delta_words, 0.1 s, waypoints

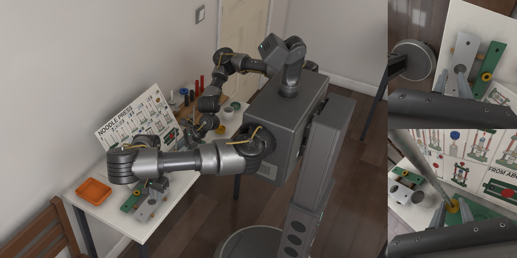R -84 1245 1279, -70 71 -10, -14 1 99, 31. L -160 1251 1021, 0 100 0, -87 0 50, 24. Base. Camera 1322, 0 66 75, 100 1 0

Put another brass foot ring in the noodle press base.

R right 1 down 39 away 1 tipaway 0 close 13 L right 0 tipaway 0 B500500501
